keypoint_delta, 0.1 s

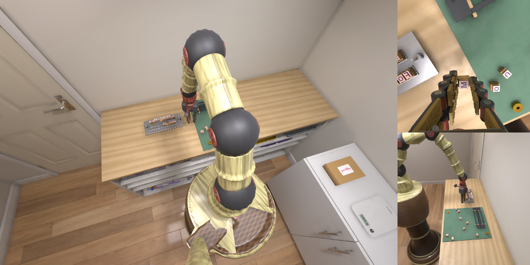R -46 918 603, 2 100 0, 99 -2 -17, 21. Base. Camera 1016, 0 88 48, 100 0 0

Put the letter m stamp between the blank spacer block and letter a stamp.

R422499516513501504497499485 B500500500
